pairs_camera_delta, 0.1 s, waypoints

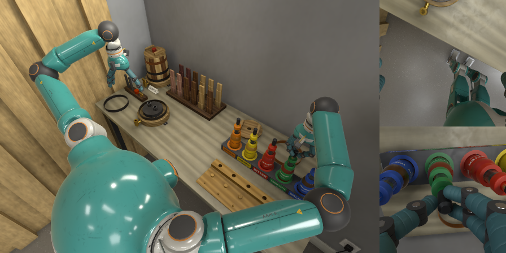R 405 99 830, 2 65 76, -71 -53 46, 7, tips 0 -14 145, 12 9 146, -12 11 147. L -280 -179 955, 5 69 72, 94 20 -26, 126, tips 0 75 145, 12 -74 147, -12 -74 147. Base. Camera 1726, -5 -69 -72

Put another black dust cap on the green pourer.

R: position x=+0 y=+0 z=+0 rotation rx=-0.4 ry=-0.2 rz=+0.2 grip=+10 thumb thumb_x=+0 thumb_y=-8 thumb_z=+0 index index_x=+0 index_y=+10 index_z=+0 middle middle_x=+0 middle_y=+10 middle_z=+0 | L: position x=+0 y=+1 z=+0 | base forward=+0 left=+0 turn_left=+0.0
